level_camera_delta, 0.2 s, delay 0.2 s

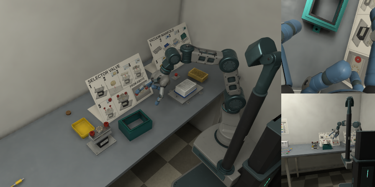R 78 933 1029, -35 93 -9, -25 0 97, 133, tips 0 -73 158, 100 0 155, 0 79 157, 24 0 98. Base. Camera 1131, 0 67 74, 100 -1 0

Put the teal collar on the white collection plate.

R420513428505462488499t500500500i500500500m500500500r500500500 B500500500
